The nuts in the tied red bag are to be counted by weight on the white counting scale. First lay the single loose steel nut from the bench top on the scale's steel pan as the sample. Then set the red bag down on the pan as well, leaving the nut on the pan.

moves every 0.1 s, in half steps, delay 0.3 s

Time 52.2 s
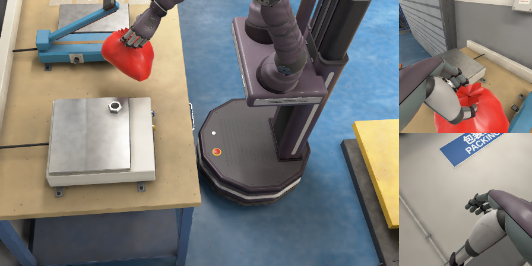C556 R467673589428496430437461567114t515476637i521609641m504609641r487610636l472611618e600713567 L457783539445581517529500596022t515481639i521442641m504446640r487450636l472447621e569703512

L454498380501490502500
L454500380500490500500
L455498381500488500500
L456496379498488501500
L456496379499488503500
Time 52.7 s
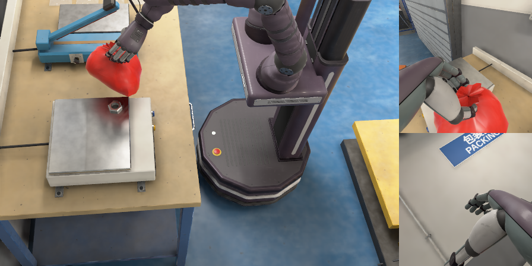C556 R467673589428496430437461567114t515476637i521609641m504609641r487610636l472611618e600713567 L447781513443581514523500597022t515481639i521443641m504446640r487450636l472447621e566706506

L454498380501490502500
L455498381501492502500e460534476
L457502385500492500500
L459506393498492501500
L464520408
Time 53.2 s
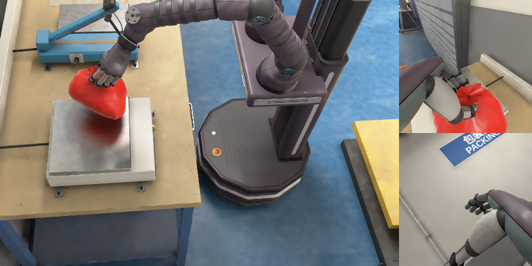C556 R467673589428496430437461567114t515476637i521609641m504609641r487610636l472611618e600713567 L436782485443581509515500599021t515481639i521443641m504447640r487450636l472447621e559712500

L472536426
L483548450
L491550471
L497542486
L502532495
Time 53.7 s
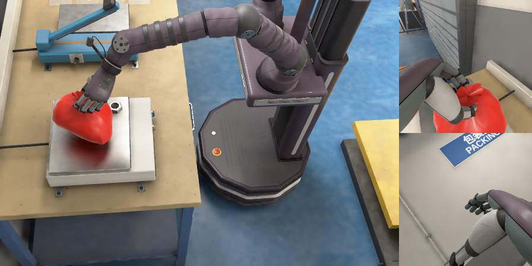C556 R467673589428496430437461567114t515476637i521609641m504609641r487610636l472611618e600713567 L427789463443582506511500599021t515481639i521443641m504446640r487450636l472447621e551721494

L504520498
hold
hold
hold
L503496501
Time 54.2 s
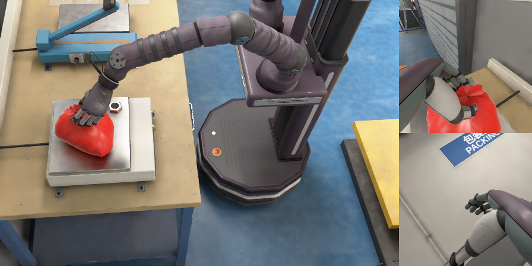C556 R467673589428496430437461567114t515476637i521609641m504609641r487610636l472611618e600713567 L426796461442581506511500599021t516481639i521444641m504447639r488450636l472447621e548723494

L501498502t501493499i499508496
L501498502t501497500i500503499m500501500
Lt500501500i500499500m500499500r500499500l500499500
Lt500502500i500497500m500497500r500496500l500496500
Lt500503500i500496500m500495500r500495500l500494500
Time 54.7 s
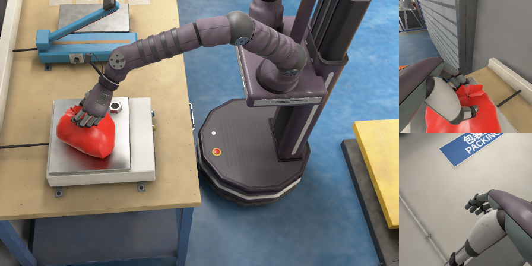C556 R467673589428496430437461567114t515476637i521609641m504609641r487610636l472611618e600713567 L426797461442582506511501599023t516483639i521443641m504447639r488450636l472447621e548724494

Lt500514500i499486498m500482500r500479500l500477500
Lt500527499i500468498m500468501r500467500l500467500
Lt500526500i500473500r501471501l500467500
Lt500513500i500480500m500482501l501481499
Lt499500500i500494500m500490500r500488500l500491499
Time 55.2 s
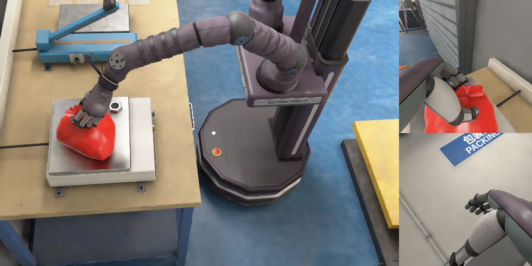C556 R467673589428496430437461567114t515476637i521609641m504609641r487610636l472611618e600713567 L426796460442581506510501599045t516494640i521432641m504435640r487436636l472431622e548723493

L504494503t500496500r499492499
L516478500
L534456500t500499500
L554432499
L571418501
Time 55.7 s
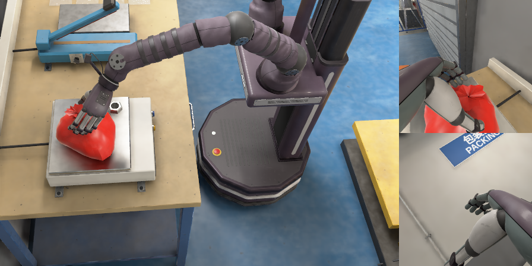C556 R467673589428496430437461567114t515476637i521609641m504609641r487610636l472611618e600713567 L426796460442581506511500599088t515510639i521407641m504407641r488406636l472404621e549723493

L586418508
L598430518
L603450527
L598466531
L587480531
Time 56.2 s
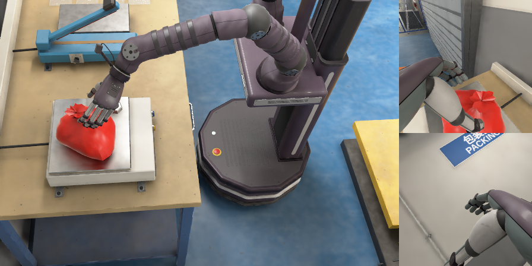C556 R467673589428496430437461567114t515476637i521609641m504609641r487610636l472611618e600713567 L441780461442581506510501599088t515509639i521407641m504407640r487406636l472403621e565711492

L570486529
L546492518
hold
hold
L502500504502500499500
